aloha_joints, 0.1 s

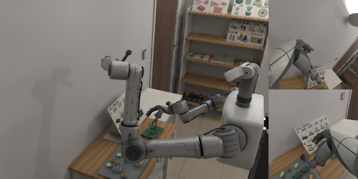R joints 21 56 -48 134 -4 -80 138, 586 -240 277, 57 47 -68, 63 -78 -1, 77, tips 11 5 134, 26 99 135, 6 99 135, -11 44 72. L joints 71 35 3 105 74 -87 73, 651 109 767, -4 -89 -45, -98 13 -15, 104, tips 9 10 133, 25 -112 135, 7 -113 135, -11 -113 131. Torso joints 856. Base. Camera 101 1242 1252, 34 -83 -44, -92 -39 3
[1.240, 0.615, 0.050, 1.831, 1.298, -1.524, 1.280, 1.00, 0.009, 0.010, 0.133, 0.025, -0.112, 0.135, 0.007, -0.113, 0.135, -0.011, -0.113, 0.131, 0.365, 0.980, -0.838, 2.342, -0.061, -1.397, 2.409, 0.74, 0.011, 0.005, 0.134, 0.026, 0.099, 0.135, 0.006, 0.099, 0.135, -0.011, 0.044, 0.072, 0.856, 0.000, 0.000, 0.000]

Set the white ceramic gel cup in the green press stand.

[1.239, 0.615, 0.050, 1.833, 1.298, -1.523, 1.280, 1.00, 0.009, 0.010, 0.133, 0.025, -0.112, 0.135, 0.007, -0.113, 0.135, -0.011, -0.113, 0.131, 0.332, 0.909, -0.920, 2.265, -0.182, -1.310, 2.417, 0.68, 0.012, 0.014, 0.134, 0.026, 0.094, 0.136, 0.006, 0.094, 0.135, -0.011, 0.044, 0.070, 0.856, 0.000, 0.000, 0.000]
